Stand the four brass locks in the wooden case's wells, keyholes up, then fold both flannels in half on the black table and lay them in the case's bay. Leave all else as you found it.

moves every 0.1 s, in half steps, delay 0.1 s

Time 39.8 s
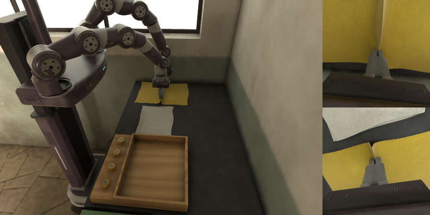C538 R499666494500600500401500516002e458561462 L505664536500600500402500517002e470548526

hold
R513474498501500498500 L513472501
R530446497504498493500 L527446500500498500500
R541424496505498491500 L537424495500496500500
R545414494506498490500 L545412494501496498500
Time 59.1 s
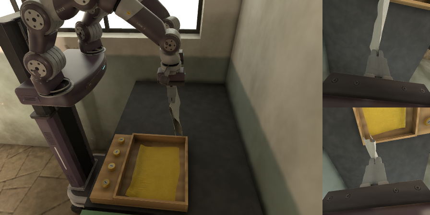C538 R510608401504600501401504511002e448514409 L514606442510599495401511510003e458512477

R509498393495500493500 L507500392485500487500
R510498392495500493500 L507500392485502487500
R507500392494500495500 L507500389484502488500
R507500392492500493500 L507500389484500488500
R508500390492500493500 L506502391484500491500
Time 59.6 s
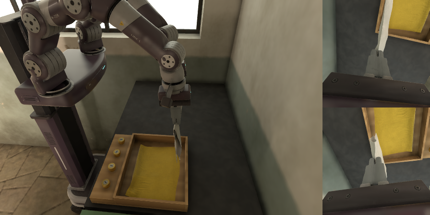C538 R512609371509600498401510511002e449517395 L517606412521596483403523509003e457520465

R507506395 L506508393484502491500
R508518406494500498500 L507520405485502492500
R504548437496500502500 L502548438
R495572472500500506500 L494574471499500502500
R477580496502500507500 L474584496505500507500
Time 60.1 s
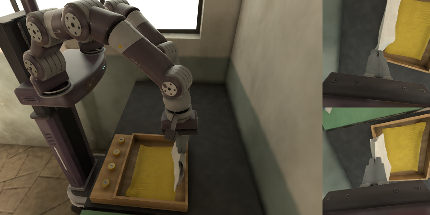C538 R514617347510599496401510510002e453526382 L519614388525593474404528507003e459536452

R457578507500500506500 L454582507508500509500
R438574510502500504500 L437576511509500511500
R428570509502502504500 L426572512511500512500
R427568510502500504500 L424570511512502513500
R428568509502500504500 L427572513512500513500
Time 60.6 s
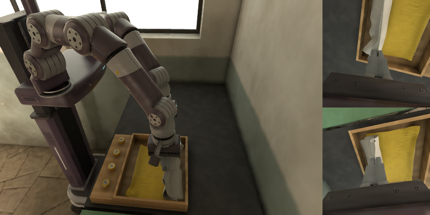C538 R500639348504600498401505511002e453534379 L505636389515597483402517509003e457546447

R430570510 L427572513512500513500
R430568510500500503500 L429568515514500512500
R430566510502500504500 L427568513514500512500
R430564510502500504500 L430564513514500512500
R440548508 L440550511511500509500
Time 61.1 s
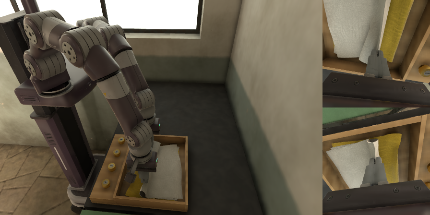C538 R481659351501600500401501511002e450540375 L485656391503600495401504510003e452556441

R449528506502500501520 L450530509506500505519
R458504506 L458504508503500503500
R462482507499500502500 L464480508
R479448506 L478448507
R490418505500500500538 L492418503500500500538
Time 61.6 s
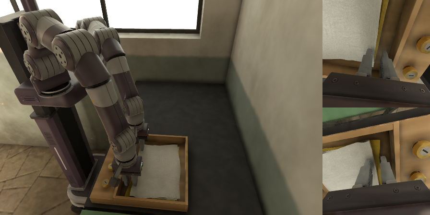C538 R468662352500600501401500511022e446541372 L473660393500600500401500511022e447558438

R494406510500500500500 L496406507
R493406517 L492406515
R486408528 L485408529
R478412540 L478412540
R476414545e453444547 L476416545
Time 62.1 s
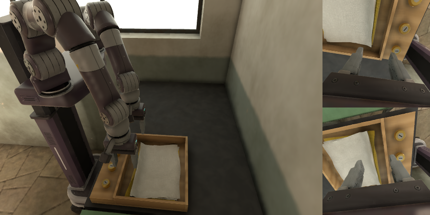C538 R466638356501600500401501511060e438522380 L471636397500600500401500511060e444536443

R476418545e451450547 L475420544
R478434537e463458536 L480434535e490466515
R485452526 L486452525
R492474515 L492474515
L499488504
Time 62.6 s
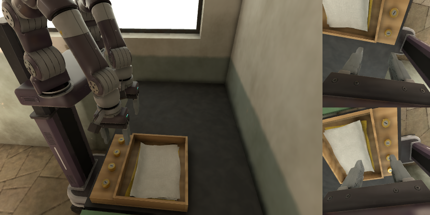C538 R461621365501600500401501511060e426508391 L466619406500600500401500511060e439519452

hold
hold
Le501494493
L496496505
R499494504
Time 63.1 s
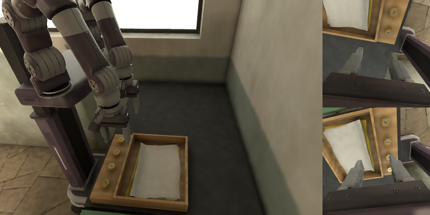C538 R461621365500600500401500511060e426508392 L466619406500600500401500511060e438518453

R499494504
hold
hold
hold
hold
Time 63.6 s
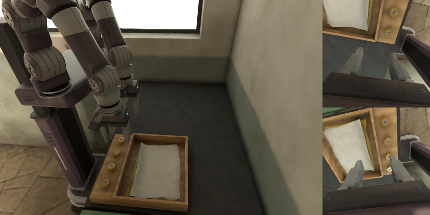C538 R461620365500600500401500511060e426508392 L466619406500600500401500511060e438518453

hold
hold
hold
hold
hold
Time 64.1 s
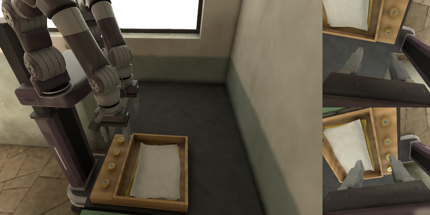C538 R461620366500600500401500511060e426508392 L466619406500600500401500511060e438518453

done
